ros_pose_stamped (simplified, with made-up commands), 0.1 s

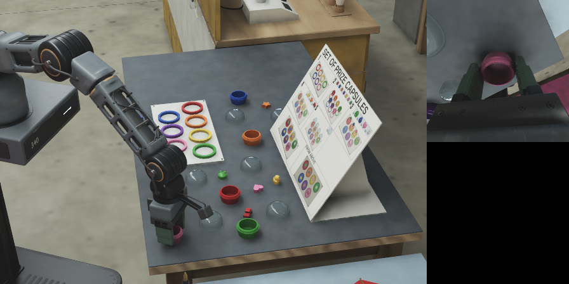R 616 -186 18, 1 0 -100, -3 -100 0, 52. Base. Camera 1149 -1334 1084, -29 79 -55, 94 33 -2
pose: {position: {x: 0.6165, y: -0.1858, z: 0.0181}, orientation: {x: 1.000, y: -0.016, z: 0.004, w: 0.001}}
gripper: {position: 0.0518}
base: {forward: 0.0000, left: 0.0000, turn_left: 0.000}

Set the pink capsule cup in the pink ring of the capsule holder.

pose: {position: {x: 0.6166, y: -0.1848, z: 0.0270}, orientation: {x: 1.000, y: -0.016, z: 0.004, w: 0.001}}
gripper: {position: 0.0490}
